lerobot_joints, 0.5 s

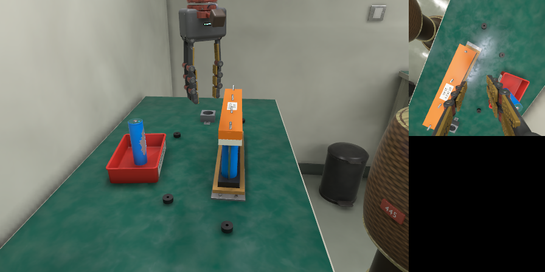R joints 23 22 14 91 -1 54 57, 588 -237 245, -2 -1 -100, 98 18 -2, 47. Torso joints 293. Base. Camera 725 379 444, -19 -87 -45, -98 22 -1
{"j1.pos": 22.8, "j2.pos": 21.6, "j3.pos": 13.9, "j4.pos": 91.2, "j5.pos": -1.0, "j6.pos": 53.5, "j7.pos": 57.2, "grip.pos": 36, "t1.pos": 293.1, "forward.pos": 0.0, "left.pos": 0.0, "turn_left.pos": 0.0}

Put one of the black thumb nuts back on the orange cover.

{"j1.pos": 15.1, "j2.pos": 31.6, "j3.pos": 13.3, "j4.pos": 81.5, "j5.pos": -0.1, "j6.pos": 53.6, "j7.pos": 33.7, "grip.pos": 36, "t1.pos": 293.1, "forward.pos": -0.1, "left.pos": 0.1, "turn_left.pos": 0.0}
